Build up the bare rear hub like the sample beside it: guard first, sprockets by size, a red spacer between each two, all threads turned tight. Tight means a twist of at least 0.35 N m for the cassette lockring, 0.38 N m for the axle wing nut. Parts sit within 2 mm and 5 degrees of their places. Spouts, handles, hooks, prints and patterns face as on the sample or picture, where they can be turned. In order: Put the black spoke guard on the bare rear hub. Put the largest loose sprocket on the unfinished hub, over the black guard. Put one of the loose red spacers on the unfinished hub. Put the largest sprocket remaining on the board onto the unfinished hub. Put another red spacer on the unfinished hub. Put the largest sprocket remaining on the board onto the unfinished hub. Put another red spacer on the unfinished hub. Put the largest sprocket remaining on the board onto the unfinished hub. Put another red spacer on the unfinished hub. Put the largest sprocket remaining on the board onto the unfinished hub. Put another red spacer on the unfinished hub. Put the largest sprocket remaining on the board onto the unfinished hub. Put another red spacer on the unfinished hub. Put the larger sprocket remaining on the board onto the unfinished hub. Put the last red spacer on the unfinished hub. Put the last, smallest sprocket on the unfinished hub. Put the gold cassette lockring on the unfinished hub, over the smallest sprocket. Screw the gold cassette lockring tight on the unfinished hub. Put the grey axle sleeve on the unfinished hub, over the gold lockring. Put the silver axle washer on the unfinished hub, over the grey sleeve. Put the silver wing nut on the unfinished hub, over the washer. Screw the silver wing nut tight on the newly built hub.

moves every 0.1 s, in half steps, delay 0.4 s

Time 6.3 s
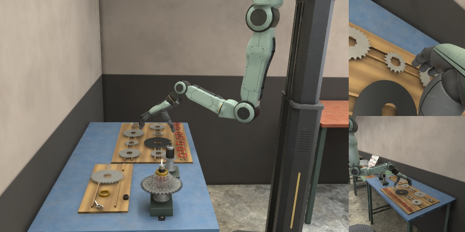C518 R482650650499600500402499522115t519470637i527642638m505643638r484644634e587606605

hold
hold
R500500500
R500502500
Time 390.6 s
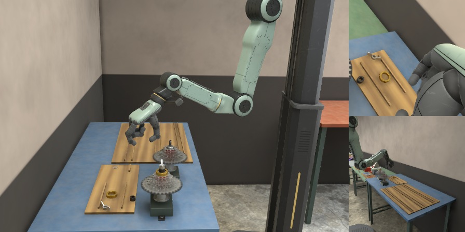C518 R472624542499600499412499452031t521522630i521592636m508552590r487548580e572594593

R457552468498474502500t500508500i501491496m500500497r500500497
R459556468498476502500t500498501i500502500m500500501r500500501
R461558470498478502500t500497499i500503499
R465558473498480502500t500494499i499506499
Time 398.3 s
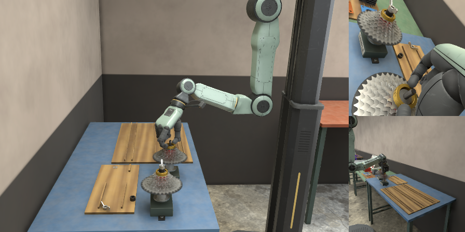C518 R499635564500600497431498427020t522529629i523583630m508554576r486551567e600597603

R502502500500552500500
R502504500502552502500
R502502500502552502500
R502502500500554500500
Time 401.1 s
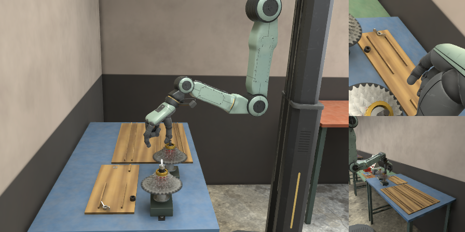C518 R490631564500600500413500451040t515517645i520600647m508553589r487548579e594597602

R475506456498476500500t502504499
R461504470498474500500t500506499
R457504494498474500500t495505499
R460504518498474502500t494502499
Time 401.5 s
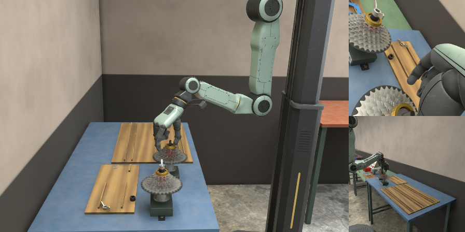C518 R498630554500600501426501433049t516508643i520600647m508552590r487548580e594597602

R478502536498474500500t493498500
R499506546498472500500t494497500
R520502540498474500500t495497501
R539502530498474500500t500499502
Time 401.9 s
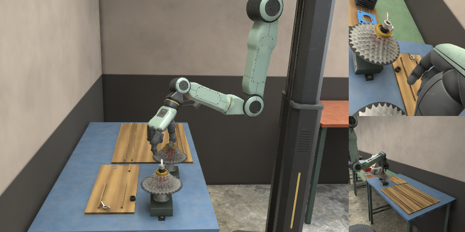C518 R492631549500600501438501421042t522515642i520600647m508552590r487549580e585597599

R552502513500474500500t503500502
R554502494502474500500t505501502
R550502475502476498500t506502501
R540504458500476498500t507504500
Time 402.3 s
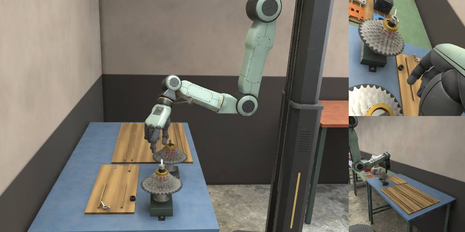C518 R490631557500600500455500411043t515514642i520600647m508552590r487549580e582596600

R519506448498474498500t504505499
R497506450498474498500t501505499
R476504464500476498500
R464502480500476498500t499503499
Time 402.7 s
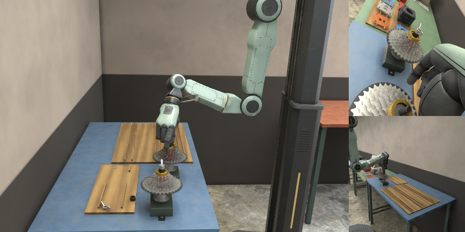C518 R503630556499600501476501403044t518513645i520600647m508552590r487549580e586597601

R462500502498474500500t497501499
R468498521498474500500t498497501
R484500536500476500500t496492502
R499502546500476500500t494489503
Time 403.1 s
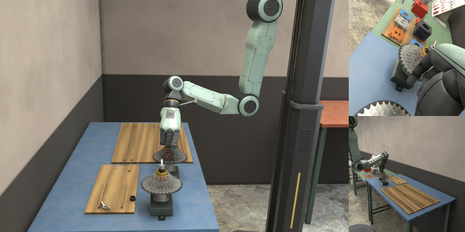C518 R503631547500600501493501400039t524519644i520600647m508552590r487549580e580596598

R521504550500474498500t496487502
R535504547500476498500
R527502527t502495500
R509500505502496500500t504499500
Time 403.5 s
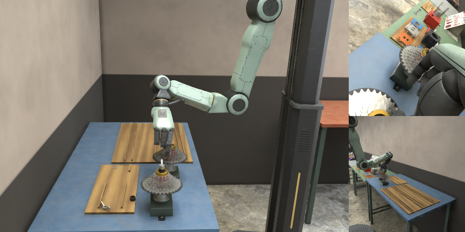C518 R496631550499600500513500401033t519524643i520600647m508552590r487549580e569594597

Rt504501501
Rt504502501
Rt500503500
Rt500502500
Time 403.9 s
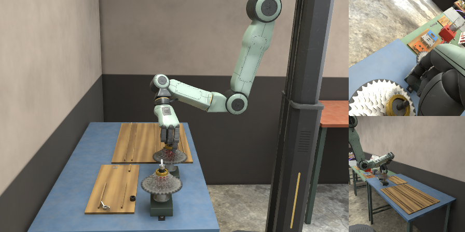C518 R501631559500600499528499404046t515511645i520600647m508552590r487549580e570594599

R514500499
R533500491t499501500
R542500480
R539502466
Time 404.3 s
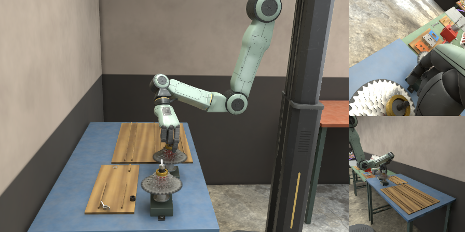C518 R501631559500600500529500404045t519512646i520600647m508552590r487549580e570594599

R519502454t499505499
R497502450t499506499
R475504456t497506498
R457504472t493505498
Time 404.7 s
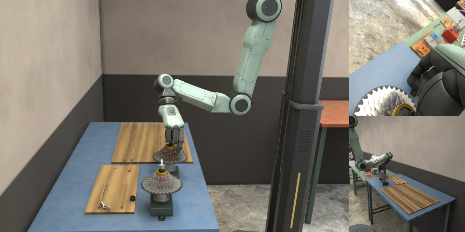C518 R508631557500600501529501404048t520509646i520600647m508552590r487549580e576595599

R451502493t493502499
R453500513t496501500
R465500530t496499500
R482502542t496497500
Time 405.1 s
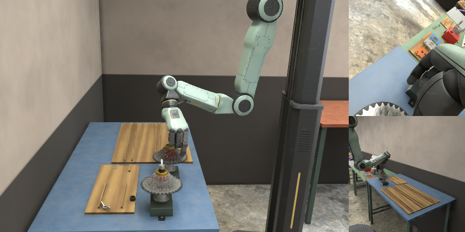C518 R507631547500600501529501404040t523517645i520600647m508552590r487549580e572594596

R501500546t497496500
R522500542t499495501
R539502526t501495501
R547502507
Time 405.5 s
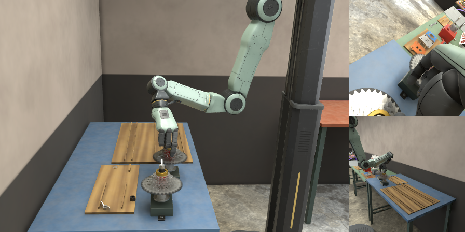C518 R498631551500600500529500404035t516522643i520600647m508552590r487549580e566593596

R547504487
R539508468
R523508453t505505499
R504508445t502510498
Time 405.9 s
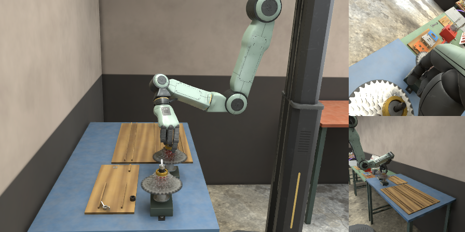C518 R501631558499600500529500404040t510517644i520600647m508552590r487549580e570594598

R479506448t495511498
R456504464t494507498
R451502491t497501500
R457500514t501495502
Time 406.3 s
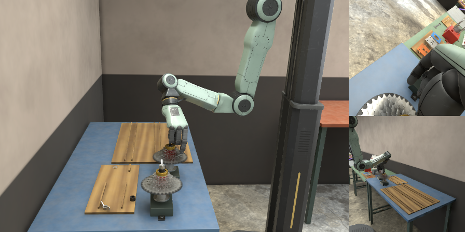C518 R509631553499600502528502404046t522511645i520600647m508552590r487549580e576595598

R469498531t501494502
R486498540t501494502
R504500542t502495501
R522502540t503494501
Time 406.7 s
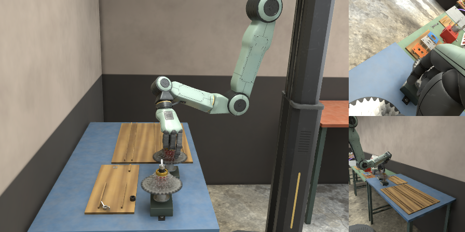C518 R501632547500600501529501404037t516520644i520600647m508552590r487549580e567593596

R539502528
R551500511
R544500501
R526502503t502502499
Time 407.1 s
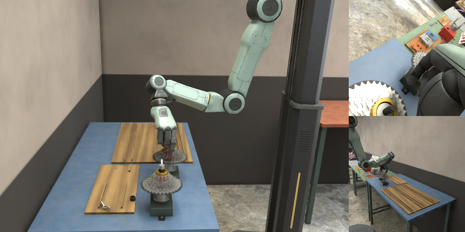C518 R498631555500600500529500404043t514514645i520600647m508552590r487549580e567593597

R491502513498500498500t500503499
R450500523494500497500t499502500
R444498522
R471500511498500498500
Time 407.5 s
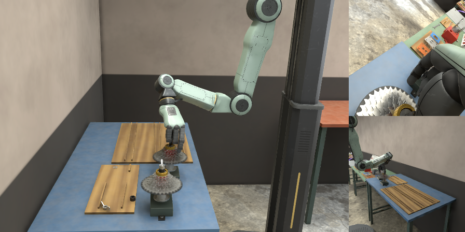C518 R507631559499600500529500404047t518510646i520600647m508552590r487549580e575595599

R496500500
hold
hold
hold
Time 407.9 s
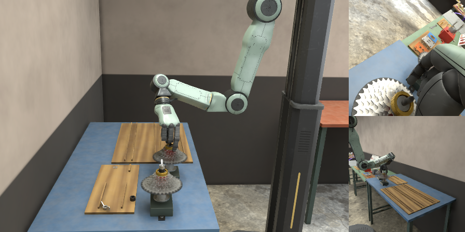C518 R500631563501600497529497404045t517512646i520600647m508552590r487549580e569594600

hold
R498502500
hold
hold
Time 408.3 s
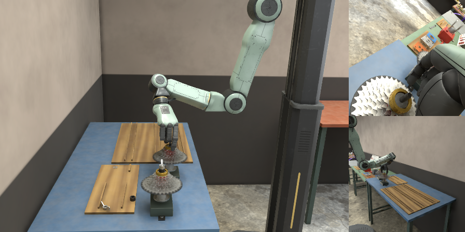C518 R500631563501600497529497404045t517512646i520600647m508552590r487549580e568594600

R500506500500498500500t503501499i500498497
R500514500500496500500t502504494i500495492
R500514500500494500500t502504493i501495492
R500512500500492500500t501504492i501496492
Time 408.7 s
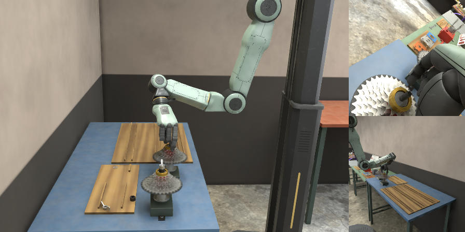C518 R499632563501600497529497404045t517512646i520600647m508552590r487549580e568594600

R500510500500492500500t502505491i502496492
R500510500500494500500t502505491i501496493
R500506500500494500500t501505492i501496495
R500502500500494500500t501504496i501496498
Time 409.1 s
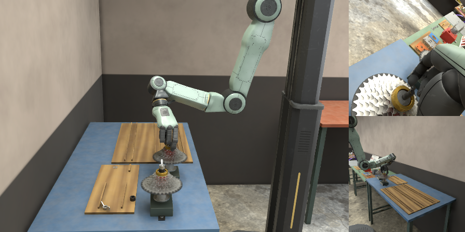C518 R499634563501600497532497405039t520516641i520595640m508552590r487549580e568594600

Rt501504498i501496499
Ri500495500
R500500500500506500500t500502500i500495500
R500500500500520500500t500503500i499500500
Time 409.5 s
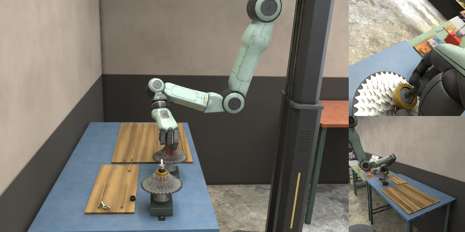C518 R499636563502600497537496407030t522522630i522589631m508552590r487549580e567593599

R500500502500548502500t500504500i500501500
R500500504500572502500t500501500i500499500
R502500504500582500500t501508498i502490497m500500498r500500498
R502500502500584500500t501516495i503482493m500499496r500500496
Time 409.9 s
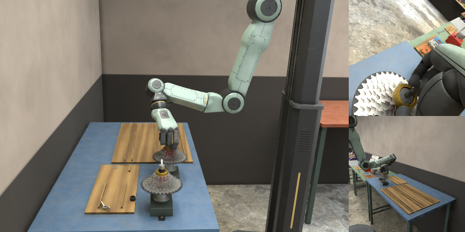C518 R499636563502600497537496407024t522526628i522584630m508552590r487549580e567593599

R500500502500582502500t502523492i504477489
R500502502500578502500m500500496r500500496
R502502502500572502500t507525490i504479491m500500496r500500497
R502502502498564502500m500500496r500500497
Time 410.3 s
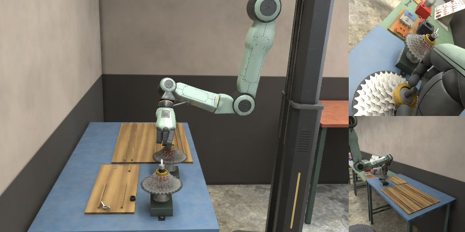C518 R499636563500600497481497402020t521529628i523583630m508552589r487549579e586597601

R502504500498560502500m500500496r500500497
R502504500500556502500
R502504500500548502500m500500496r500501497
R500504498500530502500
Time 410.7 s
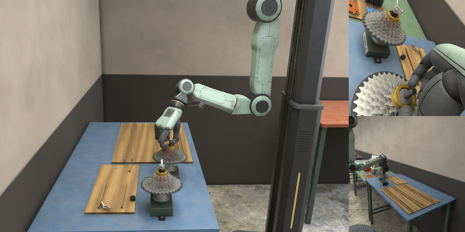C518 R499635564499600498436498423019t518529629i523582629m508552584r487549574e599597603

R500504498500512500500t509524489i502478490m500501497r500501497
hold
Rm500502498r500501498
R500504500500506500500
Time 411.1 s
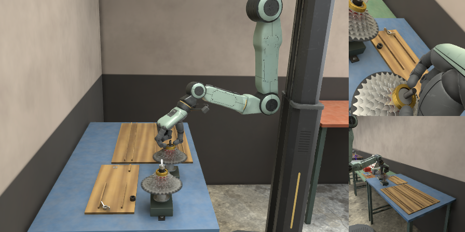C518 R499635564497600498410496457018t517529629i525582630m508552579r487549570e608596606

R500504500500524500500t510525489r499502499
R502504500502542500500
R502504500502552500500
R502504498500556500500
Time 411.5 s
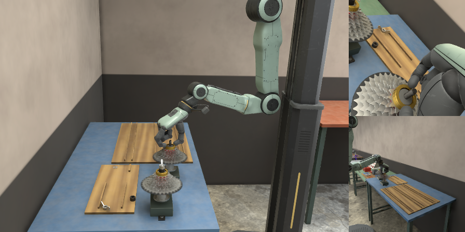C518 R499635564497600498409496458019t517529629i523581630m508553576r487550568e608596606

R502504498500556500500
R500504498500558500500
R500504500500560500500t512525489i504479491
R500504500500554500500
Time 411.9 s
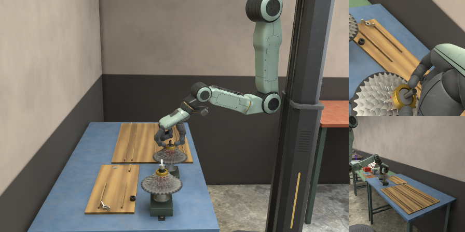C518 R500635564496600500402496482020t518529629i523581630m508554575r486552567e608595608

R500504500502532500500
hold
R498506500500506498500
Rt514525488
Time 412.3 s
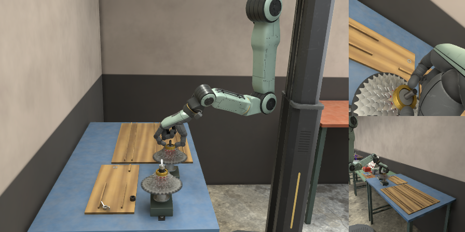C518 R500635564496600501404496527020t515529629i524582630m508554575r486552567e601596608

hold
R500506500500512498500
R500506500500536498500
R500506500502558498500
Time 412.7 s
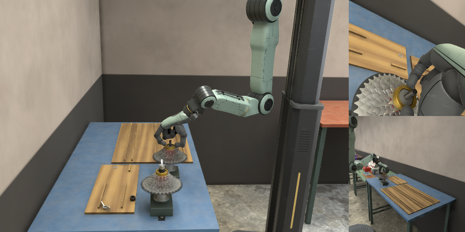C518 R500635564496600501406496535020t516529629i525582631m508554575r486552567e600596607

R500506500502566498500
R500506500500560500500
R500506502500536500500
Rt515525488i501478489
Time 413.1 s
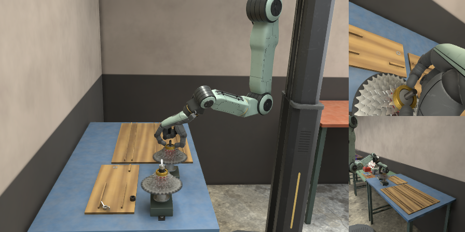C518 R500635564496600501413496549020t518530629i525582631m508554575r486552567e595597604

hold
hold
R500508504502494498500t510517494i501485494
R500508504502480498500t503504499i501496499
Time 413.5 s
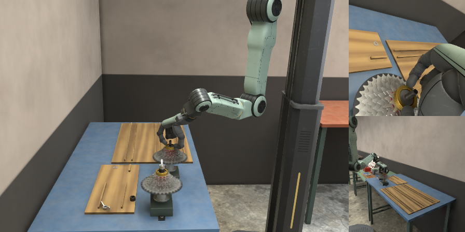C518 R500635564496600502431496573019t516530629i526582631m508554575r486552567e589597599

R500510504500480500500t499500500i501500500
R498514504500482500500t497499500i501501500
R498520502502480500500i501501500
R498522502500476500500t498498500i501502500
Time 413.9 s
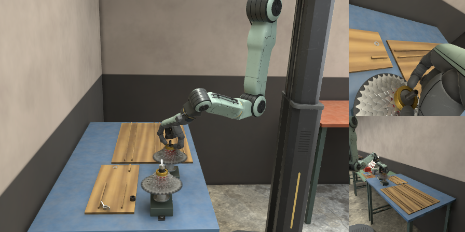C518 R500635563497600502426496567020t518530629i523582631m508554575r486552567e591597601

R498514504500474498500t498496500i500504500
R498514504502472498500t501493501i499507500m500499505r500498504
R498512502500472500500t503494501i498507501m500498509r501497507
R500512502500472500500t505494501i497506501m500499510r501497509
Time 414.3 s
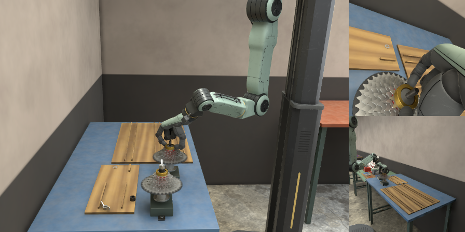C518 R500637564497600502418496556022t517528629i524584631m508554575r486552567e594597603

R502510502502472500500t505496502i498500500m500500507r500499507
R502512502502472500500t504496502i499498499m500500505r500500505
R502512502500472502500t503496502r500500503
R500512502500474502500m500500502
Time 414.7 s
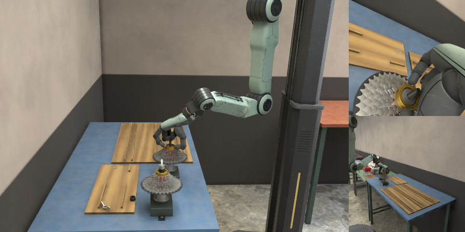C518 R500637564497600501408497539028t518524627i523590631m508553580r486550571e599596607

R500512502500474500500r500500501
R502514502502472500500t500497502m500500501
R502514504502472502500
R502514504500472502500t498498502
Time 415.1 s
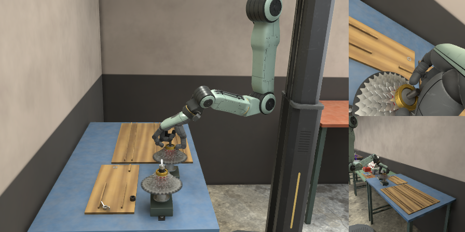C518 R500637564497600500402497518029t523522628i522590630m508552588r487549578e603596608

R500514504500472502500t496498502
R501514506500474502500
R500512504500484500500t495498503
Rt495498503
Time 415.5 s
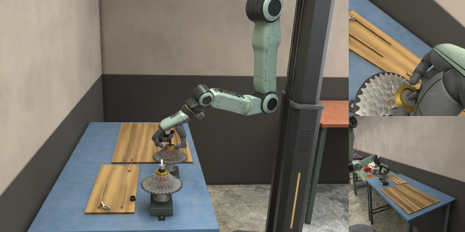C518 R499637563497600500400497498030t526522628i522590630m508552589r487549579e606596609

Rt495498503
R502514504502498502500
hold
hold
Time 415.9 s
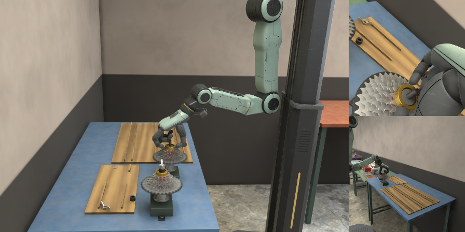C518 R499637563497600499402497481030t524522628i522589630m508552589r487549579e607596608

hold
Rt497497503
hold
hold
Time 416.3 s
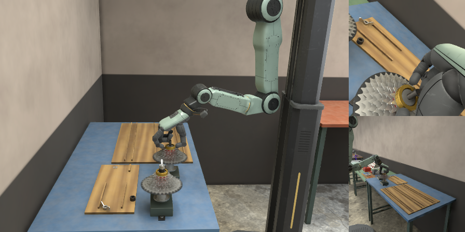C518 R500637563497600500402497481029t522523628i522589630m508552590r487549579e607595608

R501500506
R501484506
R500464502500498498500t500498501
R500448498500500496500t502502498
R493450489500500496500t503503498
R488460481502500496500
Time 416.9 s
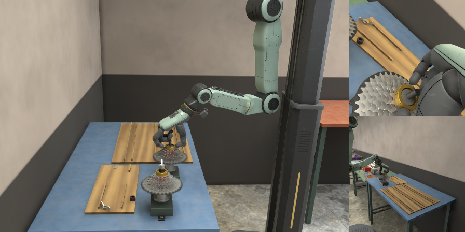C518 R500636564497600500402497481031t519521631i522589630m508552590r487549579e608596608

R491478487t501501499
hold
R500498500
hold
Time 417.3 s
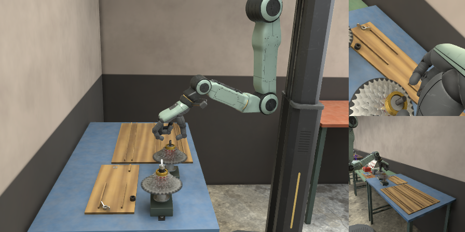C518 R499627563499600499402499480029t521522630i522589630m508552590r487549579e604596606

R498498498500498500500i500499500
R488492483500494500500t501504500i501495500
R476484466500488500500t501507500i501492500
R462492448500478500500t501510500
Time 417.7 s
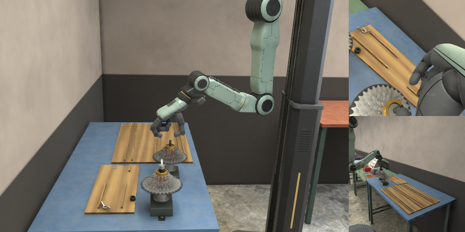C518 R498624562500600500402500481028t522524629i522589630m508552590r487549579e600596605

R453504432500472500500t500503500i500495500
R450514429500468500500i500496500
R451522431498466500500t499499500
R455530434498464500500t500502500
